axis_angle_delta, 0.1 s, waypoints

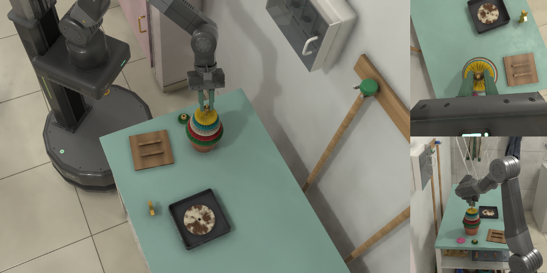R 612 -130 234, 25 -38 -89, -83 -56 0, 19. Base. Camera 887 -887 1454, -17 47 -87, 91 42 5

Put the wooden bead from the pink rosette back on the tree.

position: 0.1 0.0 -1.7; rotation: 0.86 -0.49 0.14 0.5; gripper: 1.7
base: 0.0 0.0 0.0
